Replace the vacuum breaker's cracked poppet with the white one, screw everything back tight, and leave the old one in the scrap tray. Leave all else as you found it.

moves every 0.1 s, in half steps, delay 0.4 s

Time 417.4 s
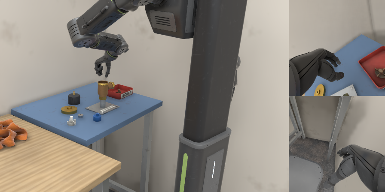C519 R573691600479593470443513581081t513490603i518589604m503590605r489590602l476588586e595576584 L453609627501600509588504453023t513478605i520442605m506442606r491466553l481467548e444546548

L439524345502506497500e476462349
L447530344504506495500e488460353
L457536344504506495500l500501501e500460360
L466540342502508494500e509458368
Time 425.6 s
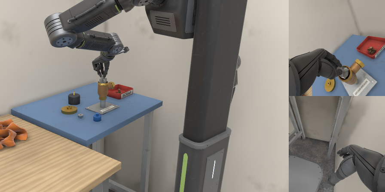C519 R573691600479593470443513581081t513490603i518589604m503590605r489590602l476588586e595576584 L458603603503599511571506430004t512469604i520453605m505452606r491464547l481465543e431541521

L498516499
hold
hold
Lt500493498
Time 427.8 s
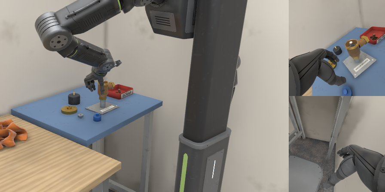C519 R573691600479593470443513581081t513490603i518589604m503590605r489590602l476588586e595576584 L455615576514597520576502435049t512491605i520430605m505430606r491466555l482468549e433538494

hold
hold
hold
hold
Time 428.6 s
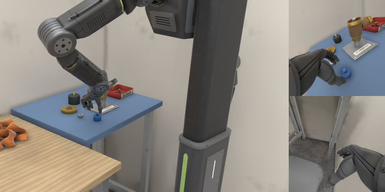C519 R573691600479593470443513581081t513490603i518589604m503590605r489590602l476588586e595576584 L455630565519595524577500436049t512492605i520430605m505430605r491466556l482468550e437541488

L504534508
L504520505
hold
hold
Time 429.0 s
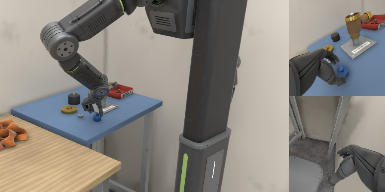C519 R573691600479593470443513581081t513490603i518589604m503590605r489590602l476588586e595576584 L456635566520595524577499436049t512492605i520430605m505430605r491466556l482468550e438544490

hold
Lt500497500i500503500m500503500
Lt500495500i500505500m500505500
Li500505500m500505500
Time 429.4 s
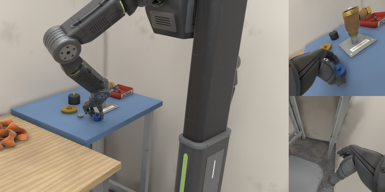C519 R573691600479593470443513581081t513490603i518589604m503590605r489590602l476588586e595576584 L456639567520595524577499436049t512492605i520430605m505430605r491466556l482468550e440547492

Lt500495500i500505500m500505500
Lt500496500i500506500m500506500
Lt500496500i500506500m500505500
Lt500496500i500506500m500506500
Lt500501500i500506500m500501500
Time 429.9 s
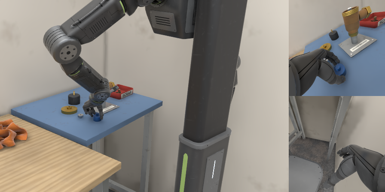C519 R573691600479593470443513581081t513490603i518589604m503590605r489590602l476588586e595576584 L456639567520595524577499436040t512487605i520435606m505435606r491466556l482468550e440547492

Lt501496499i499502499m500502499
Lt501490498i499503499m500503498r500500498l501499499
Lt501487498m500505498l501500498
Lt501491499m500504499r500500497l501500498
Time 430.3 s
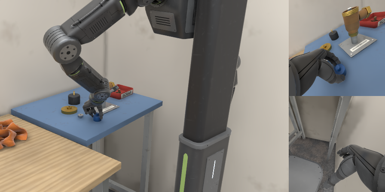C519 R573691600479593470443513581081t513490603i518589604m503590605r489590602l476588586e595576584 L456639567520595524577499436032t512485605i520441606m505440606r491466556l482468550e440547492

L498498499i500505499m500505499l501500498
L498486499t500491499r500500498l501500498
L497472500r500500498l500500498
L497464500e486478492
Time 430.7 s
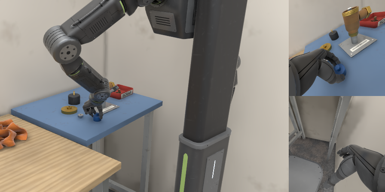C519 R573691600479593470443513581081t513490603i518589604m503590605r489590602l476588586e595576584 L456639567520595524577499436031t513484604i520441606m505440605r491466554l482467549e440547492

L499466502t501490498r500500498l500500498e486478495
L498476499r500500498
Li499505499r500499498l500499498
Lt501490498r500499498
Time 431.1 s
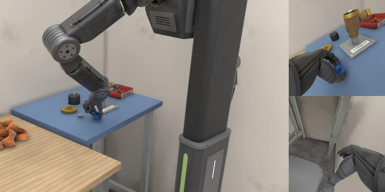C519 R573691600479593470443513581081t513490603i518589604m503590605r489590602l476588586e595576584 L456636567520595524577499437031t512484605i521442605m505441605r491466551l482467546e439546492

hold
hold
L499484502r500499499l500499499
L500464507t501489498m500506498
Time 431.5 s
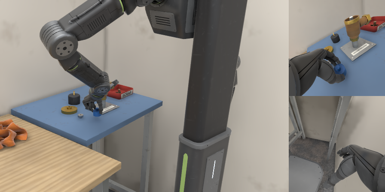C519 R573691600479593470443513581081t513490603i518589604m503590605r489590602l476588586e595576584 L456632567520595524577499437030t512484604i520442605m505441605r492466549l482467544e437544491

L499434522500498500500
L500410537499496502500r500499499
L502394558499494502500e474472523
L503388578499494502500t501488498i499506499
L504392597499494502500
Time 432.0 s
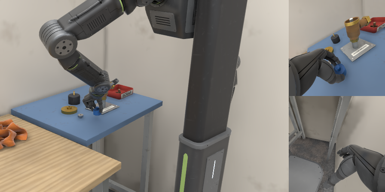C519 R573691600479593470443513581081t513490603i518589604m503590605r489590602l476588586e595576584 L456630568520595524577499436030t512484604i520442605m505441605r492465548l482465543e437543490

L506402608499494502500
L507416613499494502500
L507434613499494502500e491510605
L506464601499494502500e499512598
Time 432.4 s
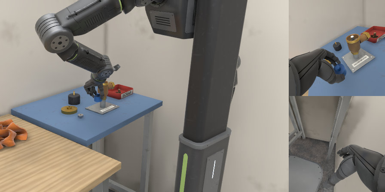C519 R573691600479593470443513581081t513490603i518589604m503590605r489590602l476588586e595576584 L456616575519595524579500439030t512484604i520442605m505441605r492464547l482465543e433538493

L505492582
L502514556
L501524530
L499520512
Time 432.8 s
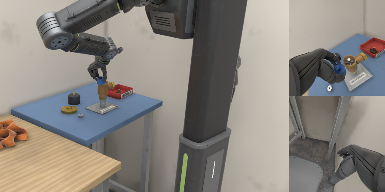C519 R573691600479593470443513581081t513490603i518589604m503590605r489590602l476588586e596576584 L457602592517596524581500441030t512484604i520442606m505441605r492464547l482465543e431539506

hold
hold
hold
hold
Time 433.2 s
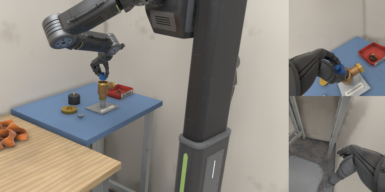C519 R573691600479593470443513581081t513490603i518589604m503590605r489590602l476588586e595576584 L458602603516596523582500443030t512484604i520442606m505441605r492464547l482465543e432541516

hold
hold
hold
L500500497
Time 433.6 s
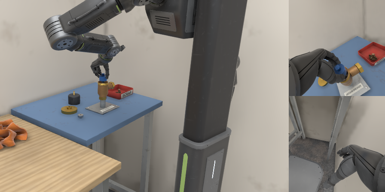C519 R573691600479593470443513581081t513490603i518589604m503590605r489590602l476588586e595576584 L458603604516596524582500443030t512484604i520442606m505441605r492464547l482465543e432542517

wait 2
L497502498500500497500
L497504498498500496500
L495512496
L497520498
L498526499
L498526499
L498518499
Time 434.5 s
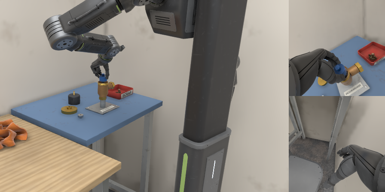C519 R573691600479593470443513581081t513490603i518589604m503590605r489590602l476588586e595576584 L458604603517596523582499443030t512484604i520442606m505441605r492464547l482465543e432542516

L498510499
hold
hold
L498504499501498498500t500490499i499504499m500504500
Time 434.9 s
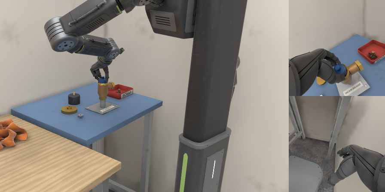C519 R573691600479593470443513581081t513490603i518589604m503590605r489590602l476588586e595576584 L458607603517596523582499443030t512484604i520442606m505441605r492464547l482465543e433543516

Lt500497500i500501500m500501500
L498502499501496498500t500501500i500499500m500499500
L498500499i500498500m500498500
L498484499t500501500i500498500m500497500
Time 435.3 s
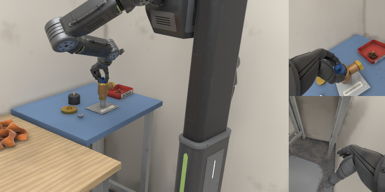C519 R573691600479593470443513581081t513490603i518589604m503590605r489590602l476588586e595576584 L458608603517596523582499443030t513484604i520442606m505441605r492464547l482465543e433544516

L498464499498498499500t500501500i500497500m500496501
L492442501t500505500i500493500m500494501r500501501l500500501e482472504
L482432504496498499500t500510500i500487500m500489501l501502502e478464506
L459444512491494499500t500514500i500484500m500485500r500502505l501502504e478462514
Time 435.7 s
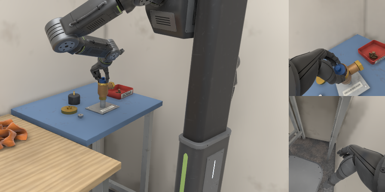C519 R573691600479593470443513581081t513490603i518589604m503590605r489590602l476588586e595576584 L458608603517596524583499444034t512487605i520441606m505441604r492464547l482465543e433544516

L435468522486490499500t500513500i500485500m500485500r500501504l500501503e482466522
L408506532478486496500t500507500l500500502e489476536
L390540537472482495500r500500502l500499503e498486550
L380566539469478492500e506498563
